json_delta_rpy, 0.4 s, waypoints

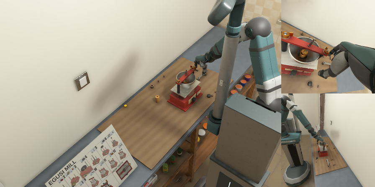R 251 478 244, 0 0 -100, 40 92 0, 42, tips 16 8 124, 15 88 125, 6 43 74. Base. Camera -890 -193 1378, 48 52 -71, 67 -74 -8

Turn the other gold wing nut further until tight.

{"arm": {"position": {"x": -7.2, "y": -1.9, "z": -1.5}, "rotation": {"roll": -0.2, "pitch": 0.0, "yaw": 1.2}, "grip": 0.29, "thumb": {"thumb_x": 0.0, "thumb_y": 0.5, "thumb_z": 0.0}, "index": {"index_x": 2.0, "index_y": -10.0, "index_z": 0.0}, "middle": {"middle_x": 0.0, "middle_y": 0.0, "middle_z": 0.1}}}
